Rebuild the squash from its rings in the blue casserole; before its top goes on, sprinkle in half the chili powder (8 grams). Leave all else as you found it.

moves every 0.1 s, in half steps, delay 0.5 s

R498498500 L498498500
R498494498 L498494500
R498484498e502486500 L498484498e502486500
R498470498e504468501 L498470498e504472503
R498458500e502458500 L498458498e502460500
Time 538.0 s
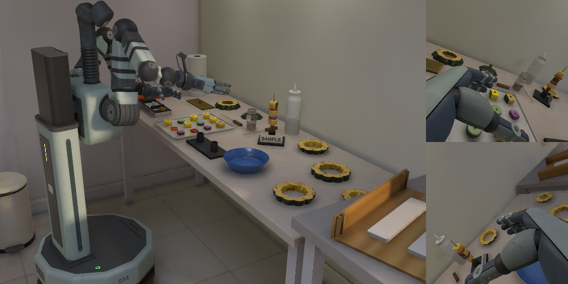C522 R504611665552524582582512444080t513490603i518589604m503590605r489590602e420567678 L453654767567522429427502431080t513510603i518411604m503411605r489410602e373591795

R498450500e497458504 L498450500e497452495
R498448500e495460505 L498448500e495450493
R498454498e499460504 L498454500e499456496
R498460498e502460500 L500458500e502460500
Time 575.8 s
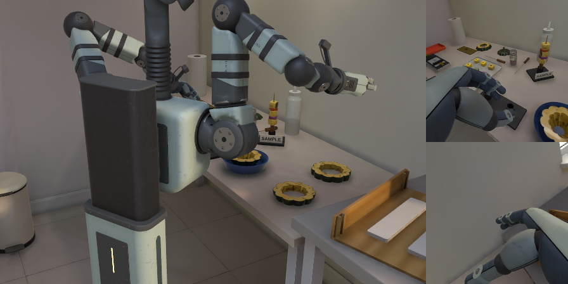C522 R595579553520525595596512476080t513489603i520589604m505590605r491534555e511535535 L486625654568574500500500400025t513479604i520442606m505442605r491466555e395554617

R519548509486498510500e525500496
R522560514484498512500e535500499
R522574517482496511500e542502500 L500498498
R521586521478494513500e549506499
R519596523476492514500e555508500
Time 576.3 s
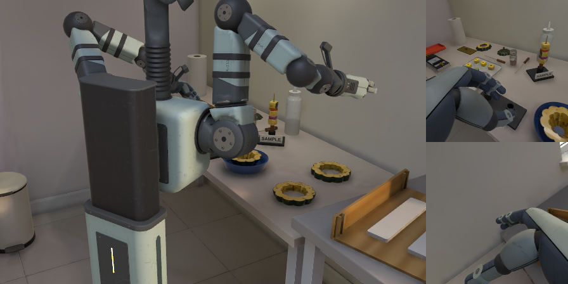C522 R596582554519528594596513476080t513489603i520589604m505590605r491534555e512535535 L486625654568574500500500400025t513479604i520442606m505442605r491466555e395554617

R512602526474488514500e559510501
R507608531472486512500e562514502
R501608535472484510500e565518500
R492608537472482510500e567522498
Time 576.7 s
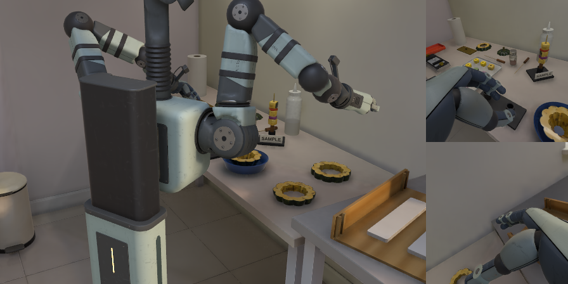C522 R601600558512544589595520477080t513489603i520589604m505590605r491534555e522535534 L486625654568574500500500400025t513479604i520442606m505442605r491466555e395554617

R485604542475480506500e567526496
R481596548477478503500e567530496
R476586551480476501500e566534494
R471576554484476500500e564538492
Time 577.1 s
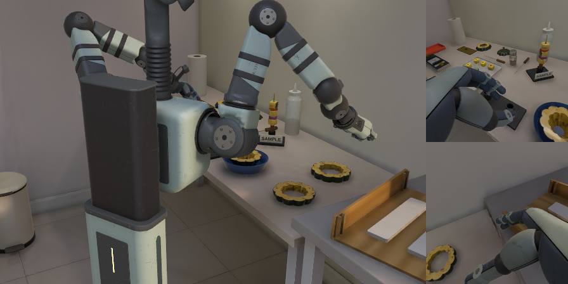C522 R603625565498562579595525483080t513489603i520589604m505590605r491534555e537538534 L486625654568574500500500400025t513479604i520442605m505442605r491466555e395554617

R471562556486478496500e560540489
R473548557491480495500e557542486
R475532557493482493500e553544484
R479520557496484489500e549544483
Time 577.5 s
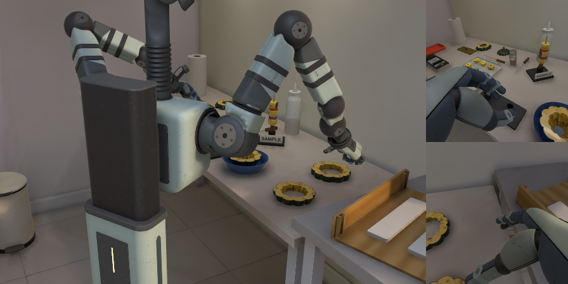C522 R599647575484574565596526495080t513489603i520589604m505590605r491534555e552545532 L486625654568574500500500400025t513479604i520442606m505442605r491466555e395554617

R486506554500486488500e545544483
R492496549502490488500e542544480
R498486542502492488500e536542479
R503480535502496488500e530538478
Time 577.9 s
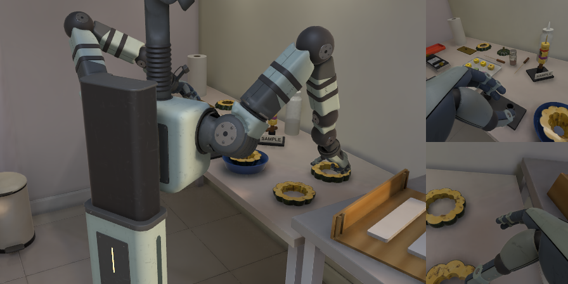C522 R593659588477580555597522508080t513489603i520589604m505590605r491534555e565554529 L486625654568574500500500400025t513479604i520442605m505442605r491466555e395554617

R506476527504498488500e525536480
R511472520504500488500e521532481
R514472514503502490500e519530483
R515474510503502492500e515526484
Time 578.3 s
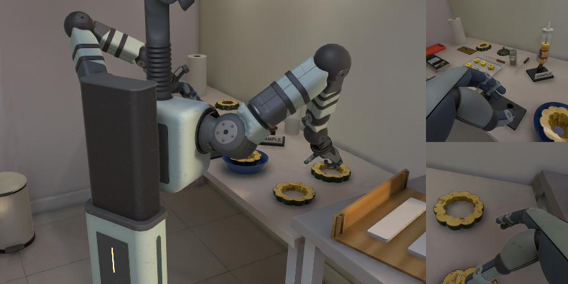C522 R591659599480582554598513516080t513489603i520589604m505590605r491534555e574564524 L486625654568574500500500400025t513479604i520442605m505442605r491466555e395554617

R513478506501502492500e512522488
R512482502501502494500e509518491
R508486501501502496500e505510495
R504490501e502506498
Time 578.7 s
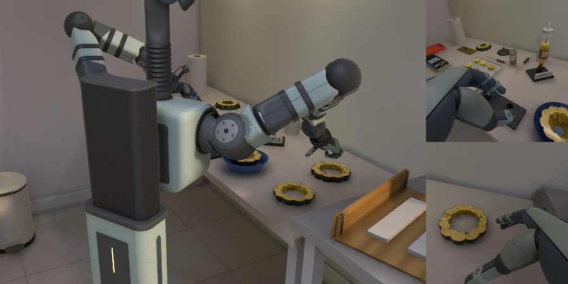C522 R593655604486582555598506517080t513489603i520589604m505590605r491534555e578569521 L486625654568574500500500400025t513479604i520442606m505442605r491466555e395554617

hold
hold
hold
hold
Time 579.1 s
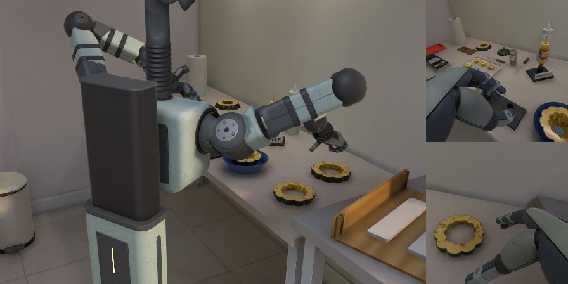C522 R597650606491582556599501515080t513489603i520589604m505590605r491534555e581575517 L486625654568574500500500400025t513479604i520442606m505442605r491466555e395554617

R498498498
hold
R496498497
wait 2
R493508493502496500500t500501500i500496501m500499500
R486520486502490502500t500504501i500493501m500496500
R475540476499482506500t500507501i500490501m500492500
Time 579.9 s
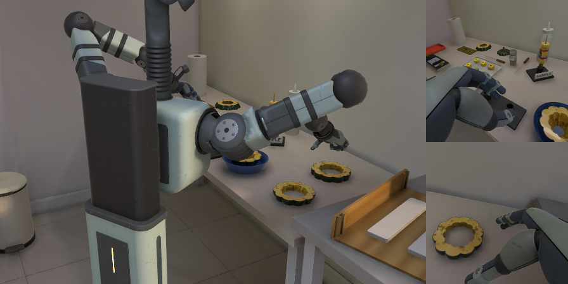C522 R597650606491582556599501515080t513489603i520589604m505590605r491534555e581575516 L486625654568574500500500400025t513479604i520442606m505442605r491466555e395554617

R465558466499476508500t500510501i500490500m500490500
R459566461501472508500t500511501i500490500m500489500
R461564464501472508500t500511500i500489500m500489500
R470548473501478506500t500511500i500495500m500489500
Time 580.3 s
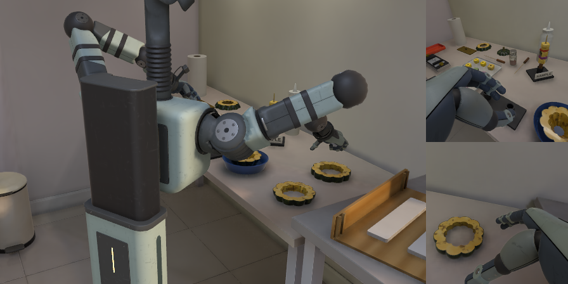C522 R596651605489582556598501517080t513490603i520587605m505589605r491534555e582577514 L486625654568574500500500400025t513479604i520442606m505442605r491466555e395554617

R482528483501486504500t500504500i500496500m500495500
R491512493t500504500i500498500m500495500
Rt500503500m500498500
Rt501516498i500492499m500493498r500500498
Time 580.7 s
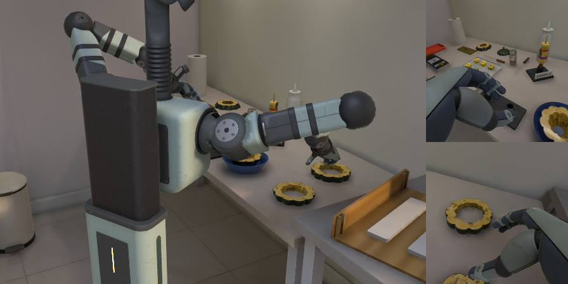C522 R588664597475581553593507535061t513501605i520574605m505577605r491534555e584591501 L486625654568574500500500400025t513479604i520442605m505442605r491466555e395554617

Rt500501500i500499500m500499500r500500501
Rt500498500i500501500r500500501
R495508503r500500501
R493520509
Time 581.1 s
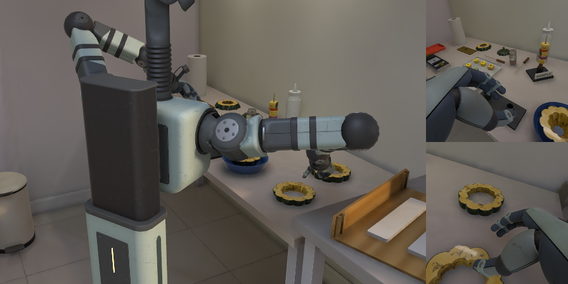C522 R585670594468580550590509543047t513509605i520568606m505569605r491534555e584595498 L486625654568574500500500400025t513479604i520442606m505442605r491466555e395554617

R490534513498500500500t500499500
R487544516
R490544515
R493540507t500502500i500498500m500498500
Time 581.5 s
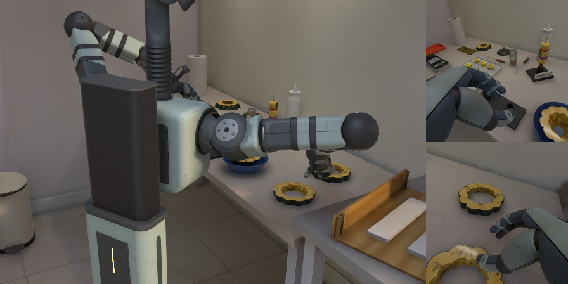C522 R585670595468580551590509543041t513513605i520566605m505567605r491534556e584595499 L486625654568574500500500400025t513479604i520442606m505442605r491466555e395554617

R498532502500500500500i500499500m500499500
R498524500t500509499i500496500m500496499r500500499
Rt500503500i500498500m500498500r501500500
R498502498t500507499i500496499m500496499r500500499
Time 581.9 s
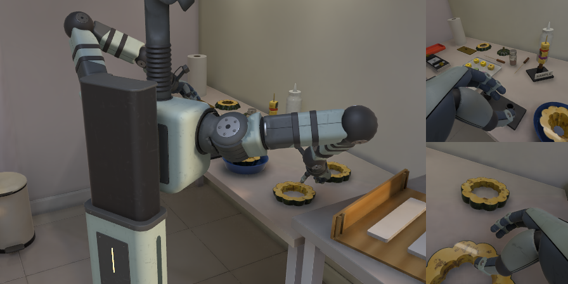C522 R583679598468581550590509543043t513511605i520567605m505567605r491534555e586594510 L486625654568574500500500400025t513479604i520442606m505442605r491466555e395554617

Rt501511498i500493499m500493499r500500497
Rt501518496i499490498m500490498
Rt501517496i499491499m500491498
Ri499493499m500492499r500500498
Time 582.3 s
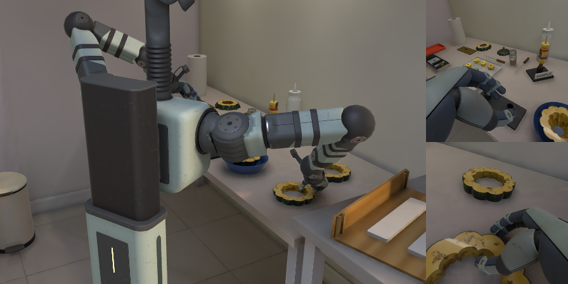C522 R582685599468581550590509543036t513515604i520565605m505565605r491534555e587596514 L486625654568574500500500400025t513479604i520442605m505442605r491466555e395554617

Rt500510497i500494499m500494499r500500498
Rr500500498
Rt500512497m499494498r500500498
Rt500514497i499493499m499492498r500500498
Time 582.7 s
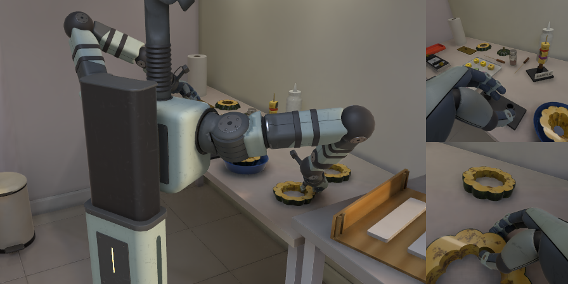C522 R582685599468581550590509543024t514523603i519559604m505559604r492534552e587596513 L486625654568574500500500400025t513479604i520442606m505442605r491466555e395554617

Rt500514496r500501498
R498498498t501516496i499492499m500491498
R498486498t501518494i499491497m500490497r500501499
R498472502r500501499
R490450513500498500500t501520493i499490497m500489496
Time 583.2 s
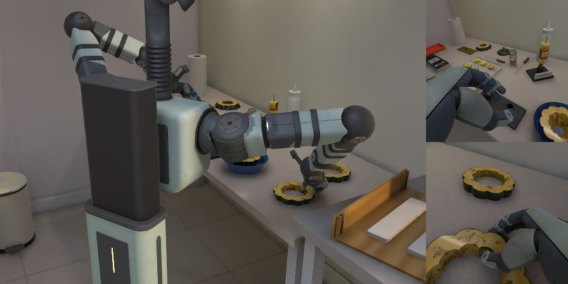C522 R582685599468581550590509543023t513522604i520558605m505559604r492534549e587596513 L486625654568574500500500400025t513479604i520442605m505442605r491466555e395554617

R482436526500496502500r500501499
R466436547500492502500t505521493
R451442567498490502500
R443450580497488504500e482454588
R443456584497488504500e478464588
